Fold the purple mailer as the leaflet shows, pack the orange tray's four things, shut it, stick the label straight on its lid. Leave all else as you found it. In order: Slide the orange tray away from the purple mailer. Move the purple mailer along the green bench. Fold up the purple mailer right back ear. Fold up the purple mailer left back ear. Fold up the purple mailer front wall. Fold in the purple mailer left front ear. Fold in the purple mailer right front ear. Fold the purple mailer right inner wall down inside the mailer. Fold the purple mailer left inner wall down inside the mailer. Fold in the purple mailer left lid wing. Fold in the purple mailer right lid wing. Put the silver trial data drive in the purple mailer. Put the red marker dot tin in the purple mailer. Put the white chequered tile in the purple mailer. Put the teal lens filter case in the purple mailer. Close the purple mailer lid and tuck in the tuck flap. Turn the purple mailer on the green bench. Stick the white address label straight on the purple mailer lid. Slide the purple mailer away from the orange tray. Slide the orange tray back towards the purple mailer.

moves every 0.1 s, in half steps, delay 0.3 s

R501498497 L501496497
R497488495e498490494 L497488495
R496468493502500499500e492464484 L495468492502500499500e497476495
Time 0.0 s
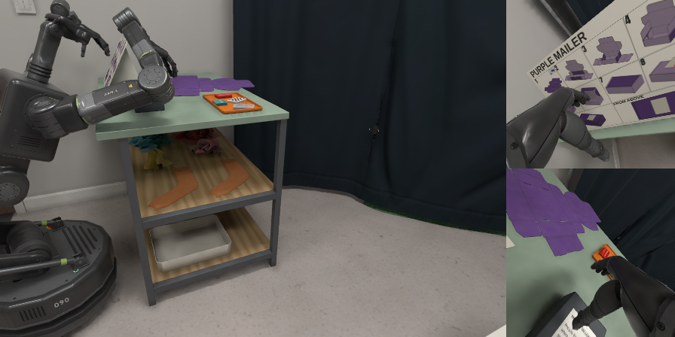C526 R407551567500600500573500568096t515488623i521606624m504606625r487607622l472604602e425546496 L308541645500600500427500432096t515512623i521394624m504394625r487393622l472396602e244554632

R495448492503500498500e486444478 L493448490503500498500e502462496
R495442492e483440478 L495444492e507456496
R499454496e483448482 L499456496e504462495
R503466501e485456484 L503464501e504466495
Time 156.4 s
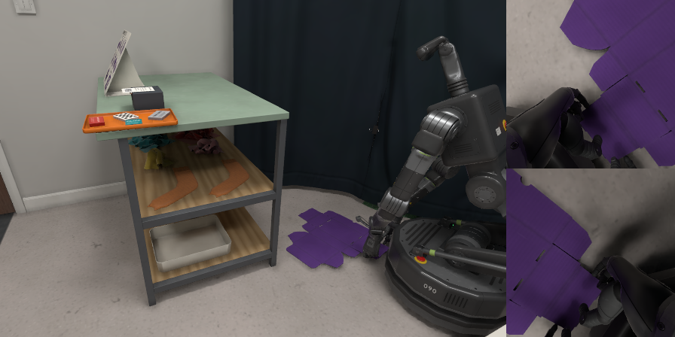C526 R687771582446571455555570545040t515510616i515584617m506544575r490540566l478539560e748659594 L668771566554571545554430546039t515491616i515416617m506457574r490460566l479461560e647658508

R486452493489500498500i501489499 L512454514496502491500
R486444493488498496500 L510446515495500489500i501510499
R486440493485498495500 L510440515494500487500
R486438493485500495500 L510436515493502486500
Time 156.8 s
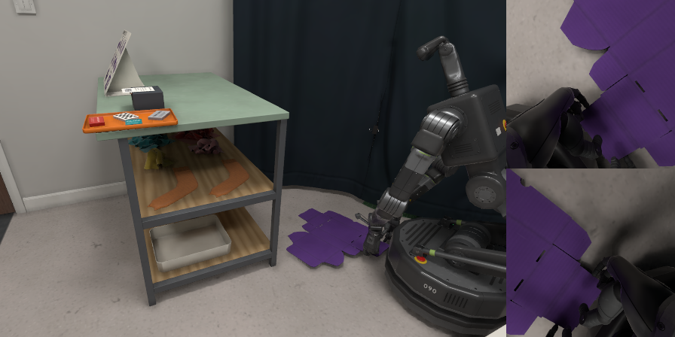C526 R686766583448571453557570543040t515510616i515584617m506544575r490540566l478539560e750658598 L667766566556571543553430548039t515491616i515416617m506457574r490460566l479461560e644658506

R487438492485500495500 L512436514493502486500
R487438492485500495500 L512438514493500486500
R487438492485498495500i502490499 L512438514494500487500
R487436492485498495500 L512436514494500487500
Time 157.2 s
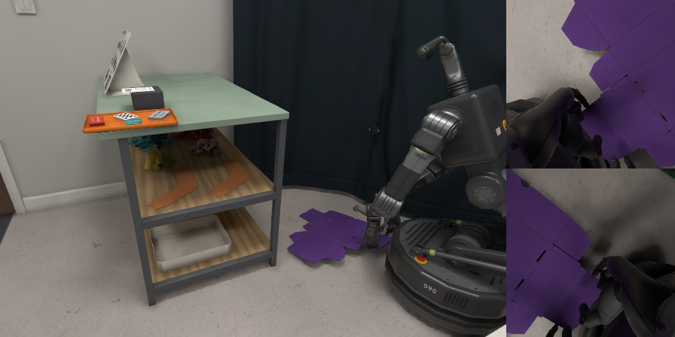C526 R686755583452571448561569538039t515509616i515584616m506544575r490540566l478539560e755656605 L667755567560571538548431554040t515491616i515415616m506457574r490460566l479461560e637655503

R489438490485500495500 L512436511493502486500i502511499
R489438490485500495500i501491499 L512436511493502486500
R492438491486500497500 L514438510494500487500
R492438491486500497500 L517438511494500487500
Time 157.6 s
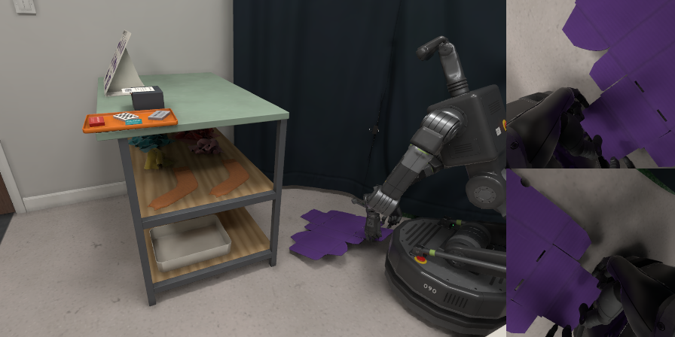C526 R686743584457570442566568533039t515510616i515583616m506544575r490540566l478539560e757653611 L667743568564569533544432559040t515491616i515415616m506457574r490460566l479461560e632653501

R493440490485500495500 L515440509494500487500
R497440488484498494500i501491500 L517440508493500486500i501512499
R499438484486498493500 L521440503493500486500
R504440481487498494500 L525440498495500484500
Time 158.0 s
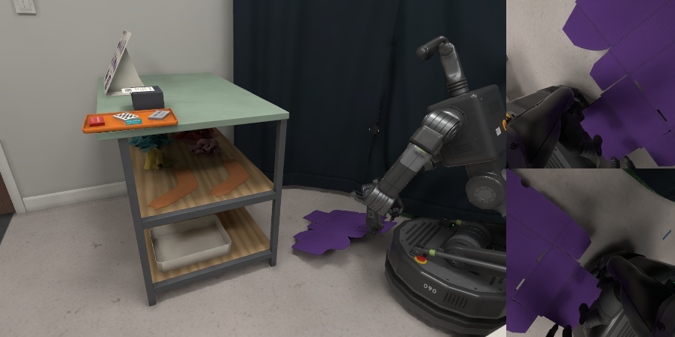C526 R686731584460568438570566527040t515509616i515584616m506544575r490540566l478539560e759650616 L668731568568567528539434564040t515491616i516415616m506457574r490460566l479461560e627651501

R506442477488498493500 L529444493495500484500
R510446475488498493500 L531448492495498484500
R513450472488498493500 L534454490497498485500i501512499
R519456466491498494500 L541458483499496484500
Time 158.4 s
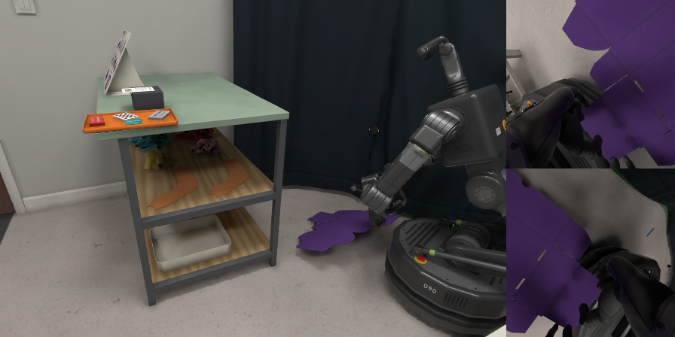C526 R689718582467566432575562523040t515509616i515585616m506544575r490540566l478539560e760648621 L671718566574563523534436569040t515491616i515415616m506457574r490460566l479461560e623649500

R522460461493498493500 L546464475500496486500
R528468455494496494500i501489500 L549472473503496486500
R530476454495496496500 L550480470504496488500i501513499e517506465
R530486454496496498500i501488500 L550488470505496489500
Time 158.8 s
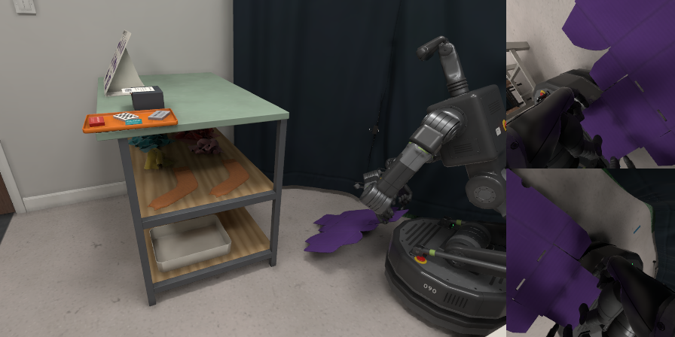C526 R694710578472565430579557522040t515509616i515586616m506544575r490540566l478539560e761647622 L676711562577559522528437572040t515491616i515415616m506457574r490460566l479461560e623648498

R526492456497498499500i501487499 L546494472506498491500
R518496462498498501500 L537498480507498493500
R512498468499498503500i502486499 L530500487
R505500478i502486499 L523500495506498494500
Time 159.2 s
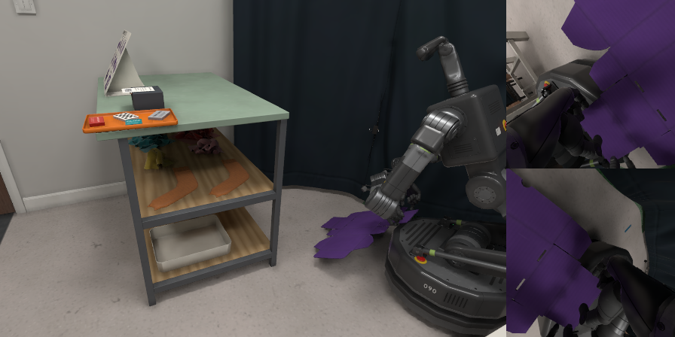C526 R701706571478567429581553524041t515509616i515586617m506544575r490540566l478539560e764647621 L684708554580555524523435572040t515491616i515415616m506457574r490460566l479461560e625649490

R498502482499500503500 L517502501507498496500
R495504484 L514504503507498496500
R493504486498500504500 L512502504507498496500
R494500487498500504500i502485498 L512500504
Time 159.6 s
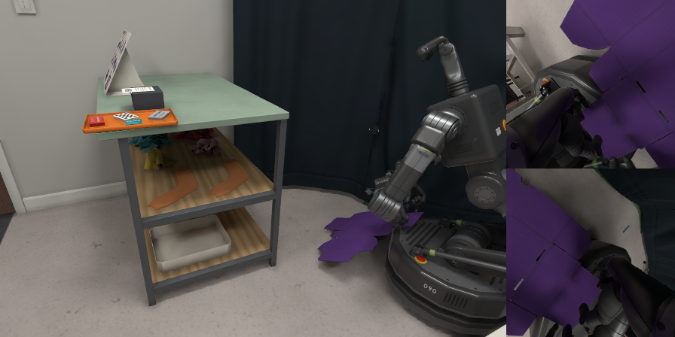C526 R705707568479568430581552526040t515509616i515586617m506544575r490540566l478539560e766647620 L687710551580553526521433571039t515491616i515416616m506457574r490460566l479461560e626648486

hold
hold
Li502510500
Ri502486499 B500500501
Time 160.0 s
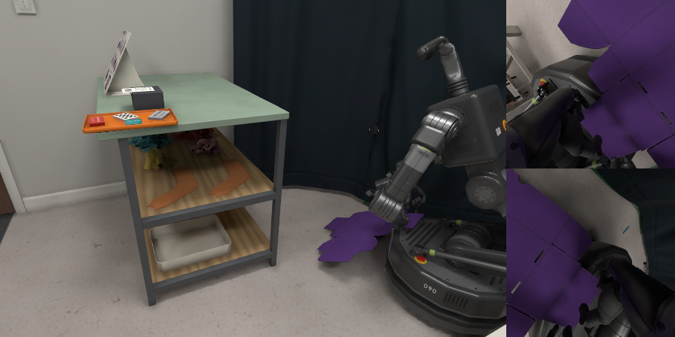C526 R705708568480570431581551528040t515509616i515585616m506544575r490540566l478539560e765648619 L687711550580553527521432570039t515491616i515417616m506457574r490460566l479461560e627648485

B500501510
B500503527
Li501510500 B501504545
B501506557
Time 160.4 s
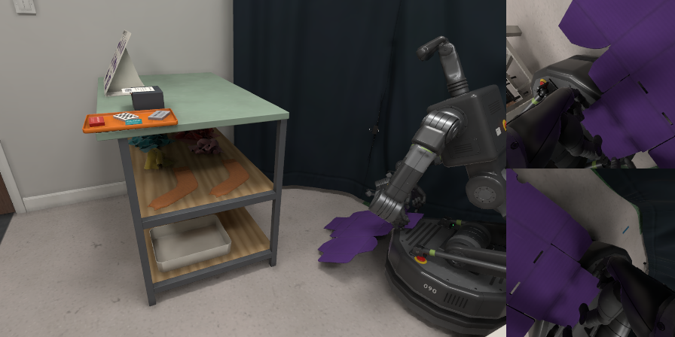C526 R705708568480570431581551528040t515509616i515584616m506544575r490540566l478539560e765648619 L687711550580553528521432570039t515491616i515417616m506457574r490460566l479461560e627648485

Li501509500 B501506561
B500506557
Ri501487500 L511494510 B500505547
B500503531
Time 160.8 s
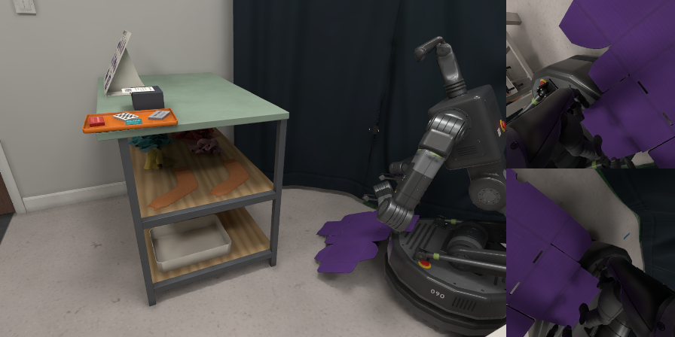C526 R694708561491570429576551541039t515510616i515584616m506544575r490540566l478539560e746648622 L680711541575553540509432573039t515491616i515416616m506457574r490460566l479461560e631648466

R496498486 B500501513
hold
L509494511505498497500i501509500
hold
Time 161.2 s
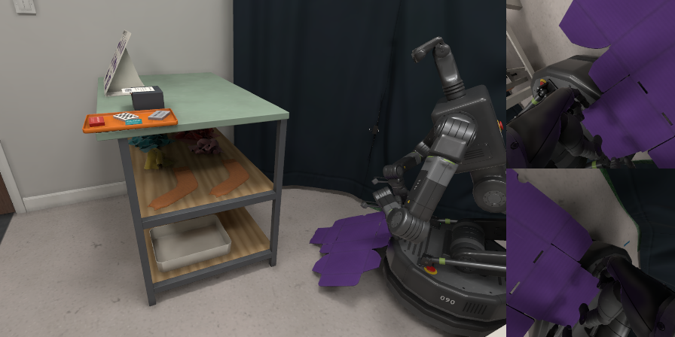C526 R689708556499570428571551548040t515509616i515584617m506544575r490540566l478539560e734648621 L676711534570553548502432573039t515491616i515416616m506457574r490460566l479461560e635648456

hold
hold
R496498486 L511498510
R497502488i502486498 L511500510
R500502493 L510500508
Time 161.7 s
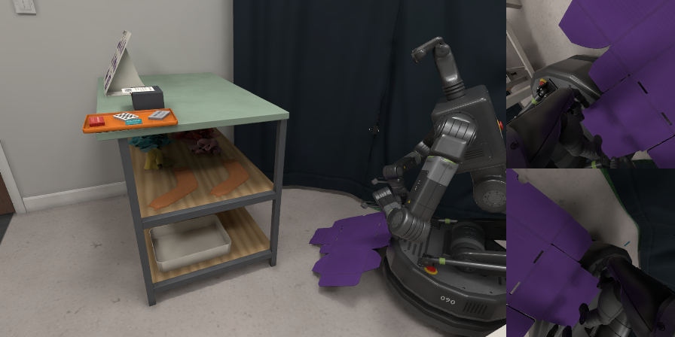C526 R689708556498570428571551548040t515509616i515585617m506544575r490540566l478539560e734648621 L676711535570553548502432573039t515491616i515416617m506457574r490460566l479461560e635648456

R505498497 L507498507
R504496499 L505498504
R506496501i501491499 L503496501
R507496503i501494500 L501496497
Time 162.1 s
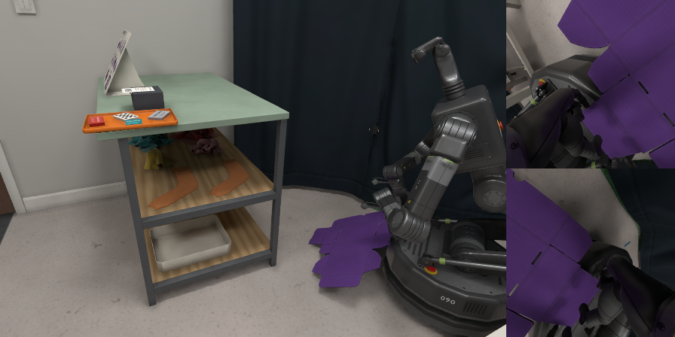C526 R689709557498569428571551548038t515509616i515581616m506544575r490540566l478539560e734648621 L676712535570553548502432573039t515491616i515416617m506457574r490460566l479461560e635648456

R508492504i500498501 L498494494i501505500
R511486510i500501501 L495490489i501502500
R513480516i499505501 L493484483i500499500
R514466517i499509500 L490472481i499494500
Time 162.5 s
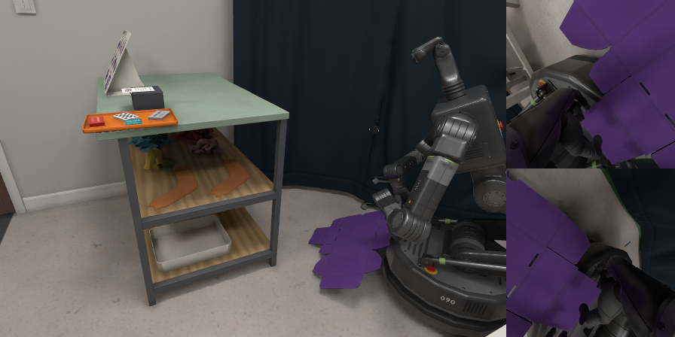C526 R690708558497568427571553547034t515509616i517573616m506544575r490540566l478539560e736646623 L676712534571551549501431572036t515491616i516423617m506457574r490460566l479461560e635647454

R510452515i499508500 L491456482i499493500
R509440513i499506500 L491442487
R508438509 L495438492
R505458504 L499460496
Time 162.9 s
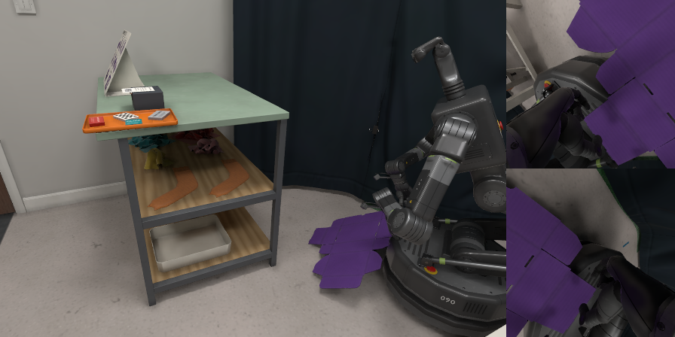C526 R692703561497568427571553547038t515509616i516580616m506544575r490540566l478539560e739644626 L674707530571551549500430572037t515491615i516420617m506457574r490460566l479461560e633645451

L501484497i500499500
hold
hold
hold
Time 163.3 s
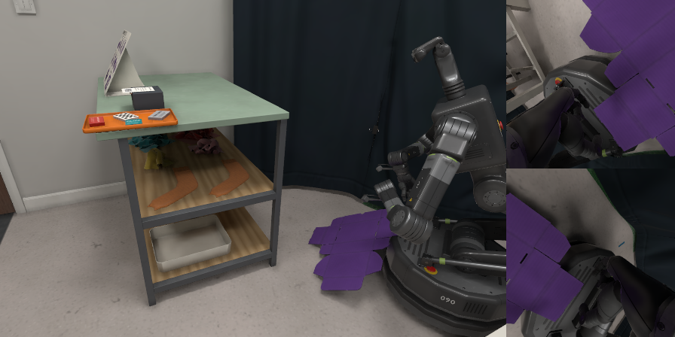C526 R694693563497568427571553547040t515510616i515584616m506544575r490540566l478539560e740641630 L673698529571551549501430572039t515491616i515416617m506457574r490460566l479461560e630642448

R461504516512508507500 L460480479
R420512536522516512500 L418462456
R404514544528518513500 L401454443
R404516544528518513500 L401454443
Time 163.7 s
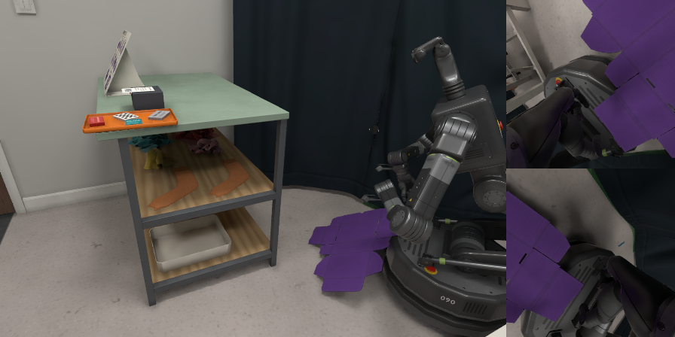C526 R693693563497569427571553547040t515510616i515584616m506544575r490540566l478539560e740641630 L673697528571551549500430572039t515491616i515416617m506457574r490460566l479461560e630642447

R403514542529520515500 L402454445
R406514543529520515500 L402454445
R406516543529520515500e437500491 L404454446
R406516543529520515500e430492496 L409456449
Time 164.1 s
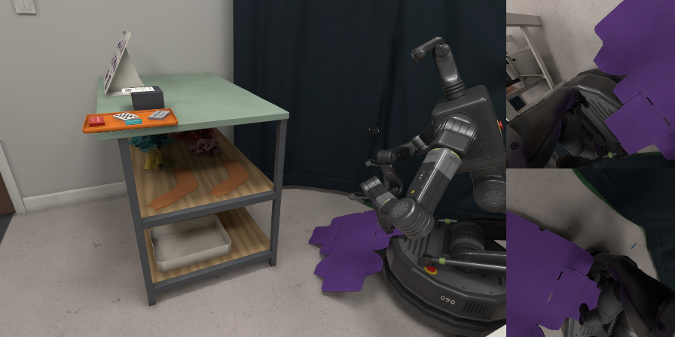C526 R669698574479581446573550547040t515510616i515584616m506544575r490540566l478539560e726643628 L649687515571551549500430572040t515491616i515416617m506457574r490460566l479461560e620624435

R408516542529518515500e428492492 L444472470
R413514538526518514500e429486494
R446508523515512509500e452486500 L500498500
R481500510
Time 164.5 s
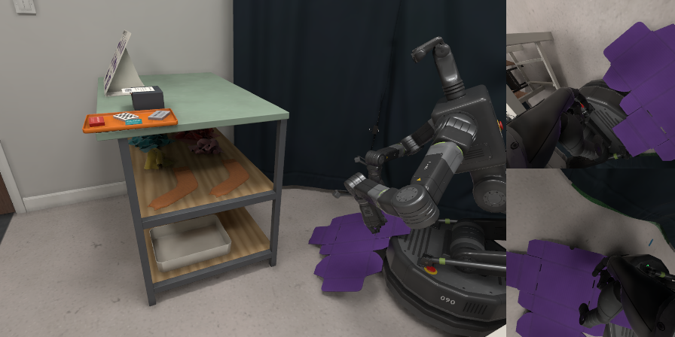C526 R648702584464588468574548547040t515510616i515584616m506544575r490540566l478539560e712642626 L631678506571551549500430572040t515491616i515416617m506457574r490460566l479461560e617610428

hold
hold
hold
hold
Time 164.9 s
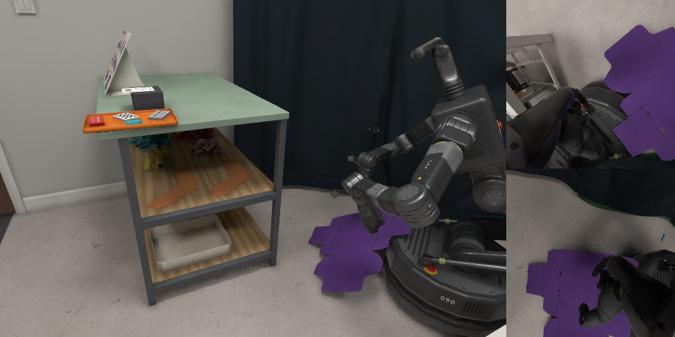C526 R641703588459588476575547546040t515509616i515584616m506544575r490540566l478539560e706641626 L631678505571551549500430572040t515491616i515416617m506457574r490460566l479461560e616610428

R503498501
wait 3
Rt500499500i500501501
Rt500495504i502506505m500500511
Rt501488507i504514508m499514534
Rt500483507i505515507m499537547
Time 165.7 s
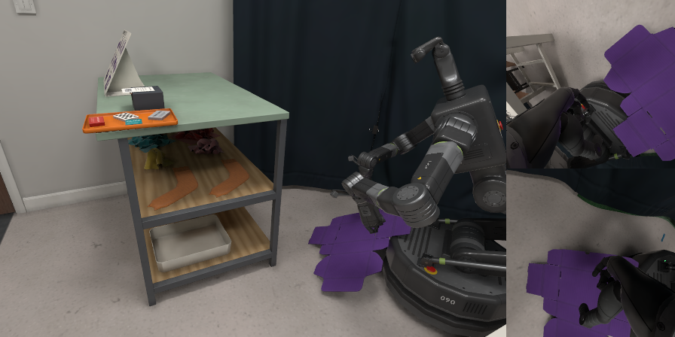C526 R641703588459588476575547546040t515509616i515584617m506544575r490540566l478539560e706641626 L631678506571551549500430572040t515491616i515416617m506457574r490460566l479461560e616610428

Rt499485503i506511503m500558537
Rt502491501i505504501m501544517
Rt500497500i504504499m501526502
Rt500498500m501511499
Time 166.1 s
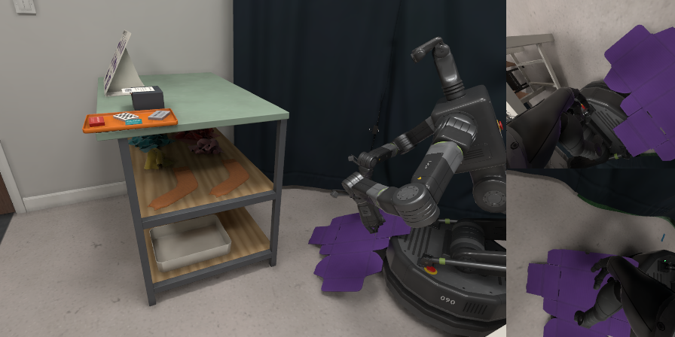C526 R641703588459588476575547546074t516495623i519601625m505566617r490540566l478539560e706641626 L631678506571551549500430572040t515491616i515416617m506457574r490460566l479461560e616610428

hold
hold
hold
R502500496m500501500
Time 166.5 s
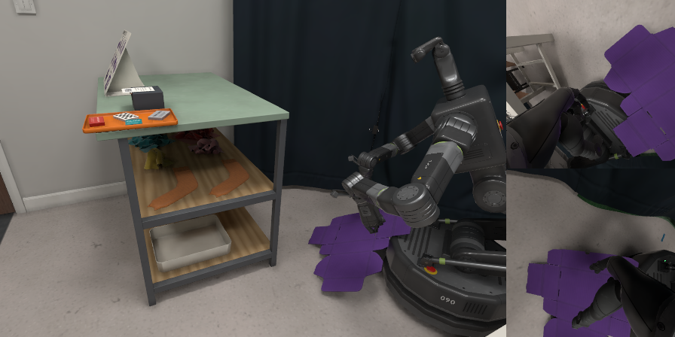C526 R641703588459588476575547546096t515488623i524602626m506604625r490540566l478539560e706641626 L631678506571551549500430572040t515491616i515416617m506457574r490460566l479461560e616610428

R504502492494504499500
R507504486489506498500
R508504480484510498500e507502500
R510506472479512497500e508502502
R511504469473516496500e512502500
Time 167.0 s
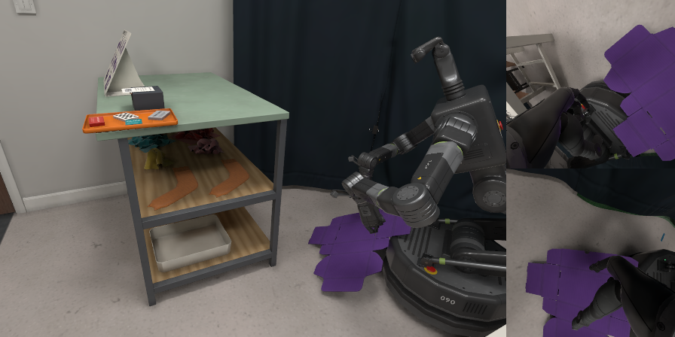C526 R641704587459588475576548545096t515488623i524601626m506606625r490540566l478539560e706641626 L631678506571551549500430572040t515491616i515416617m506457574r490460566l479461560e616610428

R512504463469520496500e514504500
R511500459466524496500e516506499
R511498452462526494500e518508498
R506492451458530491500e519508497
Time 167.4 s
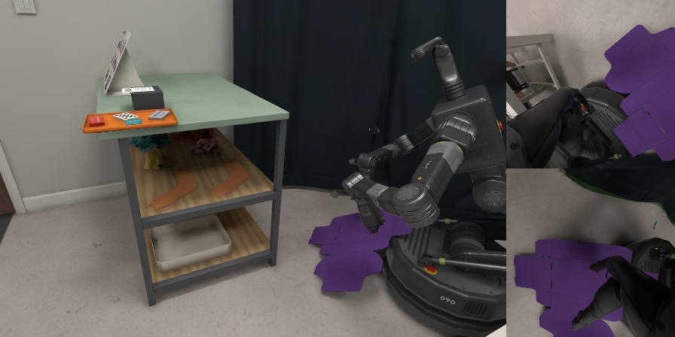C526 R643705581459584466580551530096t515488623i524601626m506606625r490540566l478539560e708642626 L631678506571551549500430572040t515491616i515416617m506457574r490460566l479461560e616610428

R503486450456536491500e522508497
R499480451453542490500e527508497
R492472455449546488500e528506499
R486466461445550486500e529506497
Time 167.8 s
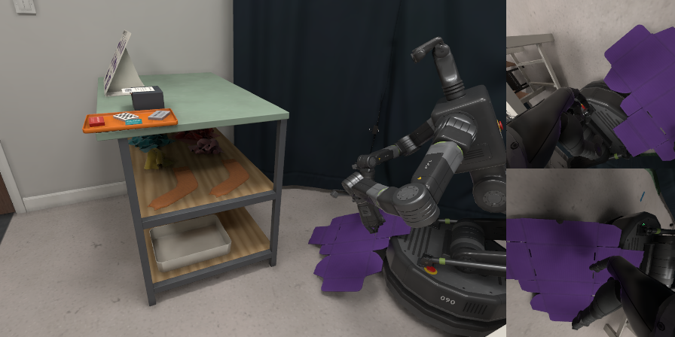C526 R644704571454576453586552500096t515488623i524601626m506606625r490540566l478539560e712643625 L631678506571551549500430572040t515491616i515416617m506457574r490460566l479461560e616610428

R479460471446554483500e531508496
R472456483445560481500e533508495
R463454498442564478500e534506497
R457454514440568475500e536506496
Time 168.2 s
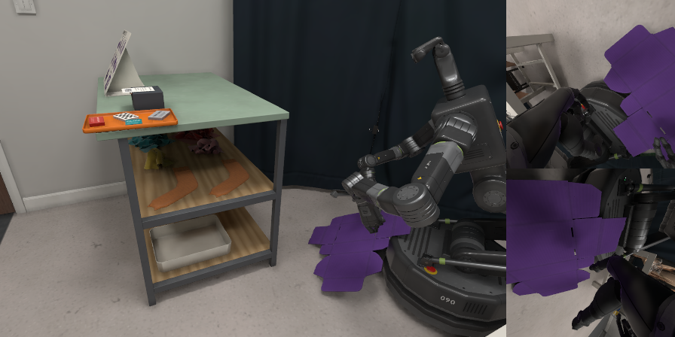C526 R642699561443561445582535454096t515488623i524601626m506606625r490540566l478539560e718645625 L631678506571551549500430572040t515491616i515416617m506457574r490460566l479461560e616610428

R453456534441568472500e536506493
R451462553440572470500e539504494
R453470574438574467500e539504494
R459482591435576464500e541504493
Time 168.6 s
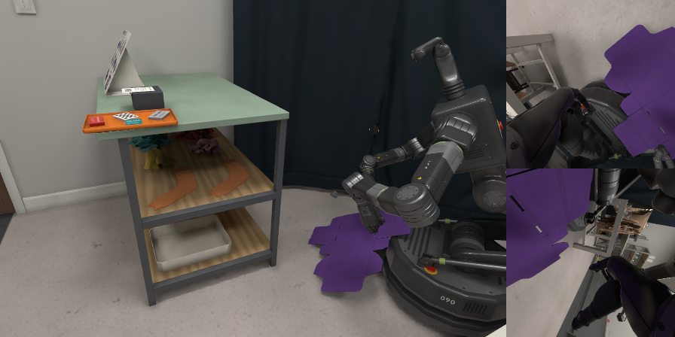C526 R632688561427550454547489412096t515488623i524601626m506606625r490540566l478539560e727646624 L631679506571551549500430572040t515491616i515416617m506457574r490460566l479461560e616610428

R467496606436576461500e541502493
R477510618435576459500e539500494
R490524626435576456500e538500492
R504540629433576456500e538500492
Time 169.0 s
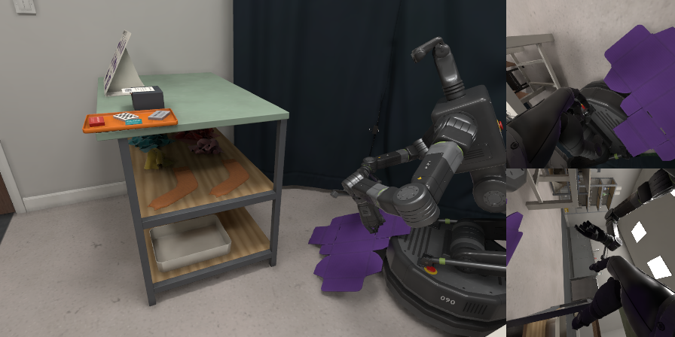C526 R623683575420553471496448415096t515488623i524601626m506606625r490540566l478539560e733646623 L631679506571551549500430572040t515491616i515416617m506457574r490460566l479461560e616610428

R517552625430574455500e533500492
R531564616429572453500e529498493
R542570604426572453500
R552578590420572452500
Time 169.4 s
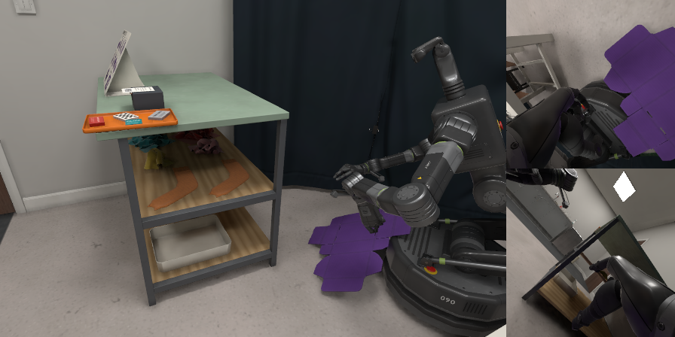C526 R621688602428568484439428466096t515488623i524601626m506606625r490540566l478539560e741646623 L631678506571551549500430572040t515491616i515416617m506457574r490460566l479461560e617610428

R557582572417570454500
R560580554418570456500e507498500
R564578535417570454500e505502497
R566572517418568456500
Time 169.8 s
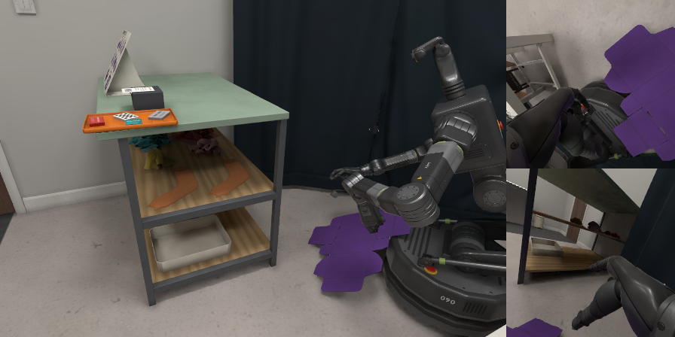C526 R630704624445580475419457540096t515488623i524601626m506606625r490540566l478539560e746645622 L631678506571551549500430572040t515491616i515416617m506457574r490460566l479461560e617610428

R563564502422566458500e497498502
R560556489424566457500e493496507
R557544482429562458500e491498508
R555536474435556459500e492500505
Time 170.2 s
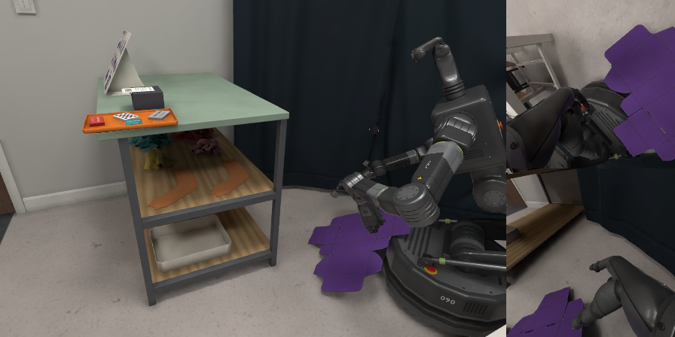C526 R643721632452574453449520584096t515488623i524601626m506606625r490540566l478539560e748645622 L631679506571551549500430572040t515491616i515416617m506457574r490460566l479461560e616610428

R551526469439552461500e492498505
R545516466444548462500e492498505
R542510465450542464500e492498505
R535504465454536466500e491500504
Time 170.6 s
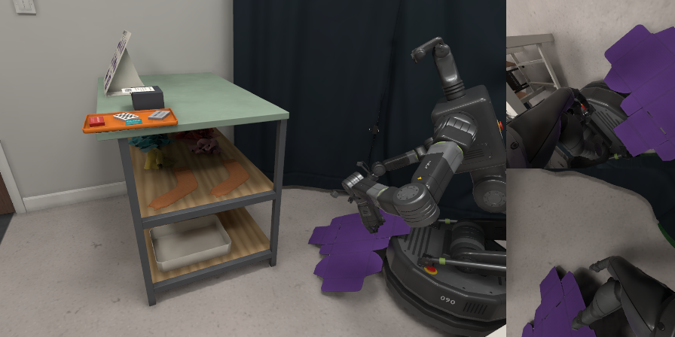C526 R656731627447560440502572569096t515488623i524601626m506606625r490540566l478539560e747644623 L631679506571551549500430572040t515491616i515416617m506457574r490460566l479461560e616610428

R530498469460532469500e491500504
R526494471465528473500e492500503
R522492476470522477500e493498504
R519492478475518480500e492500503
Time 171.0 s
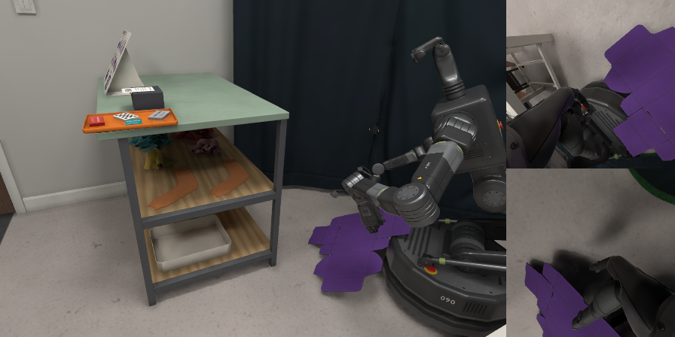C526 R664734620441551437541586531096t515488623i524601626m506606625r490540566l478539560e746644624 L631678506571551549500430572040t515491616i515416617m506457574r490460566l479461560e617610428

R512492482480512484500e494502502
R510494486485508488500e496502501
R506496491490506492500e496502501
R503496498
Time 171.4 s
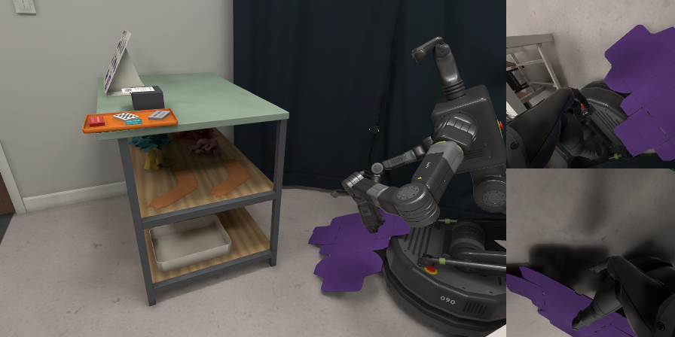C526 R669733614438547437559580502096t515488623i524601626m506606625r490540566l478539560e745643625 L631678506571551549500430572040t515491616i515416617m506457574r490460566l479461560e617610428

hold
hold
hold
R498498489t500505501i500497500m500494500
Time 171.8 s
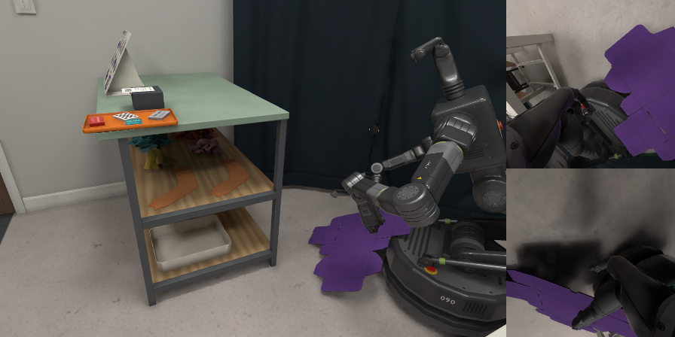C526 R670732612438546436564576493096t515488623i524601626m506606625r490540566l478539560e745643625 L631678506571551549500430572040t515491616i515416617m506457574r490460566l479461560e616610428

R496496479501500502500t500511501i500492500m500488500
R494496473t500512501i500492499m500488500
R494498476501500502500t500513500m500488500
R488506474t499512500i500494499m500488500
R481512474t499512500i500489500m500488500
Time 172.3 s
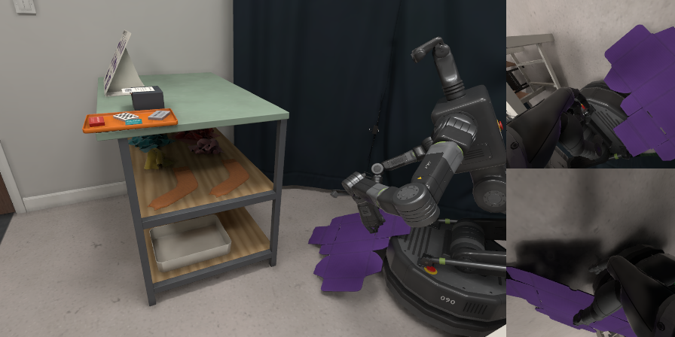C526 R670732609438546436564577494086t515496624i523594627m506598625r490540566l478539560e745644625 L631678506571551549500430572040t515491616i515416617m506457574r490460566l479461560e616610428

R476516475t500513500i500488500m500488500
R476514478t500511500i500488500m500488500
R479514478t500510500i500488500m500488500
R483510482t500508500i500493500m500495500
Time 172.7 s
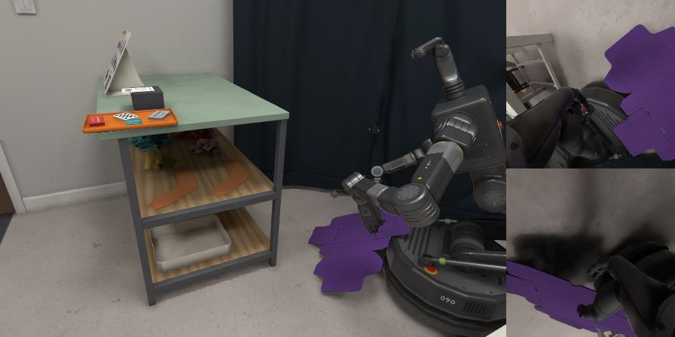C526 R666734604438546436563577494058t515510624i523584626m506583625r490540566l478539560e744646622 L631678506571551549500430572040t515491616i515416617m506457574r490460566l479461560e616610428

R491506489t500502500i500495500m500496500
R495500496501500502500t500503500i500497500m500498500
R500498500t500502499
Rt501512497i500494498m500494498r500500498l501500498
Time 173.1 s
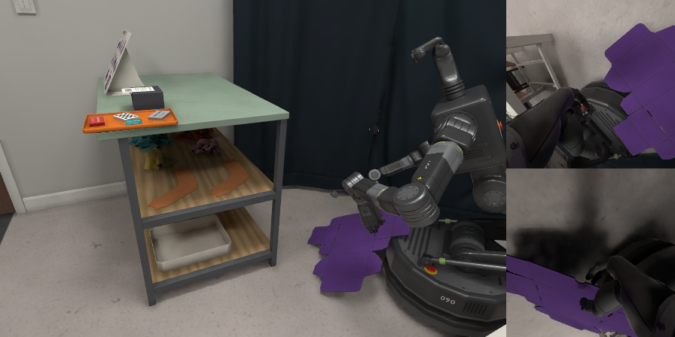C526 R662737600438546436563577494034t515522624i523572625m506572625r490541566l478539560e739649619 L631678506571551549500430572040t515491616i515416617m506457574r490460566l479461560e616610428

Rt502519495i499490498m500490497r500500497
Rt502517496i499491498l501500497
Rt499495502i500500501m500499501r500500502l500500501
Rt498492504i501501502m500500503
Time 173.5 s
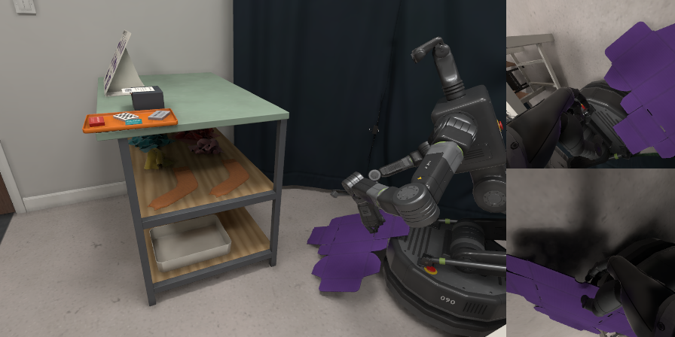C526 R662737600438546436563578494023t515529623i523567624m506567624r490541565l479539559e739649619 L631678506571551549500430572040t515491616i515416617m506457574r490460566l479461560e616610428

Rt498493504i501500502m500500503
Rt500501501i501497500m500497501
Rt500505500i500494500m500495500
Rt500506500i500495500m500494500
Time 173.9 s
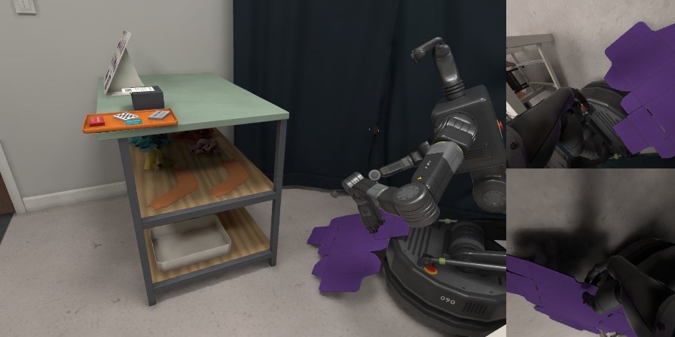C526 R662737600438546437563577494016t515531624i523563625m506562625r490540566l479539559e739649619 L631678506571551549500430572040t515491616i515416617m506457574r490460566l479461560e616610428

Ri500495500m500494500
Rt500504500i500494500m500494500
Rt500505500i500494500m500495500
Rt500505500m500499500
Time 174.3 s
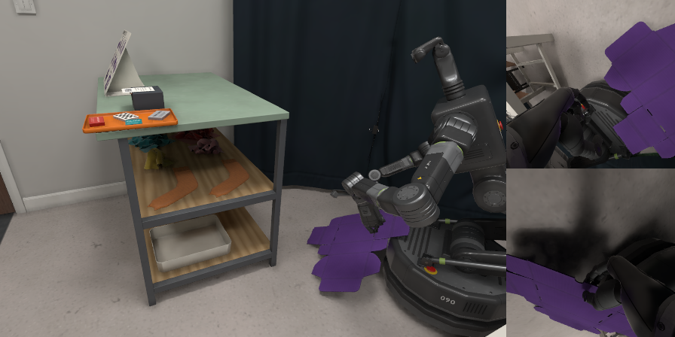C526 R662737600438546436563577494006t515536624i524557626m506557626r490540566l479539559e739649619 L631678506571551549500430572040t515491616i515416617m506457574r490460566l479461560e616610428

Rt501513495i498495497m499494496r500500499
Rt503525488i497489494m499488492r500500497l500500497
Rt505534481i496484491m498483489
Rt505532482r500500497l501500497
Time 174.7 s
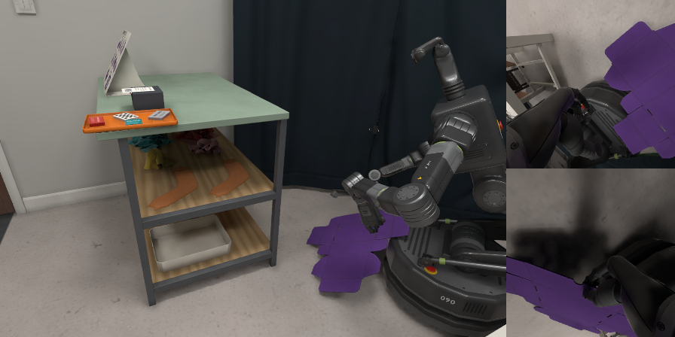C526 R662737600438546437563577494000t515538625i524553626m506554626r490540566l479539559e739649619 L631678506571551549500430572040t515491616i515416617m506457574r490460566l479461560e616610428

Rt504532483m497483491r500500497l501501498
Ri491486494m497484491l501501498
Rr500500497l500500498
Ri494485493r500500497l500500498
